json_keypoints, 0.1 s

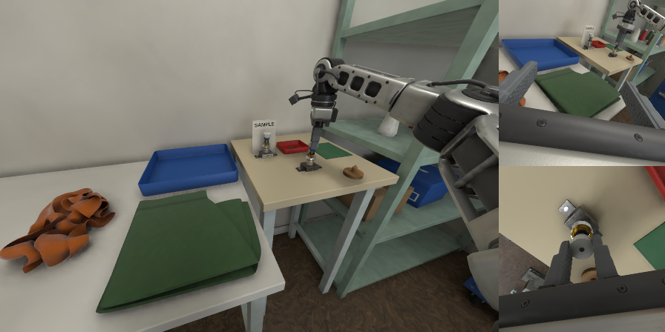R 527 -418 95, 0 0 -100, 80 -60 0, 27. L 290 257 183, 64 -76 -7, -76 -65 2, 110. Base. Camera 124 -33 299, 81 -32 -49, -36 -93 0
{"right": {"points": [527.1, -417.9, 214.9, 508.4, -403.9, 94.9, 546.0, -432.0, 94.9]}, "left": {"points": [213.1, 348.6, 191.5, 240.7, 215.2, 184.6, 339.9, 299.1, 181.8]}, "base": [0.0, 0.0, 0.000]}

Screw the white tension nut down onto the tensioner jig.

{"right": {"points": [528.2, -418.2, 214.9, 524.4, -408.9, 94.9, 532.1, -427.7, 95.0]}, "left": {"points": [213.2, 348.6, 191.3, 240.8, 215.1, 184.4, 340.0, 299.1, 181.5]}}
